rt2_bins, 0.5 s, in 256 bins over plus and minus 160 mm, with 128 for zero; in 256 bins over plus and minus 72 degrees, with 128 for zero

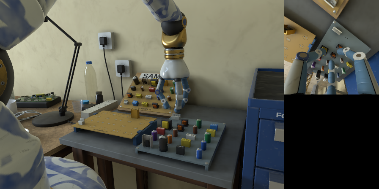R 604 -8 71, 0 0 -100, 8 -100 0, 36, tips 0 -26 147, 23 13 146, -23 13 147. Base. Camera -13 -245 277, 84 49 -24, 49 -87 -5

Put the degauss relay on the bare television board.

0 139 48 121 129 128 209 190 128 128 128 128 128 128 128 128 128 128 128 128
